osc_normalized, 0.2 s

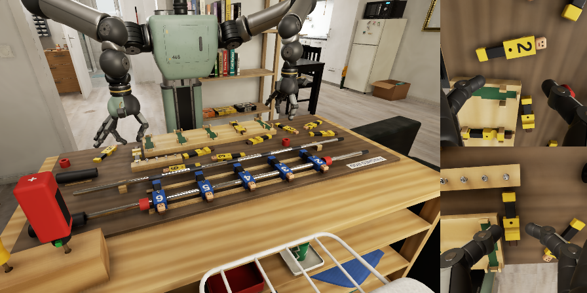R 515 -292 95, 1 0 -100, 1 -100 0, 27, tips 0 -23 145, 23 99 132, 0 22 147, -23 102 130. L 493 301 94, 0 0 -100, 100 -1 0, 70, tips 0 45 145, 23 -95 135, 0 -43 147, -23 -103 129. Base. Camera 1250 -247 424, -83 29 -47, 34 94 -2

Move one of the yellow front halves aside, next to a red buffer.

[0.001, 0.002, 0.000, 0.000, 0.000, 0.000, 0.55, 0.000, 0.000, 0.000, 0.000, 0.000, 0.000, 0.000, 0.000, 0.000, 0.000, 0.000, 0.000, 0.033, 0.119, -0.021, -0.001, 0.001, -0.250, -0.10, 0.000, 0.000, 0.000, 0.000, 0.000, 0.000, 0.000, 0.000, 0.000, 0.000, 0.000, 0.000, 0.000, 0.000, 0.000]
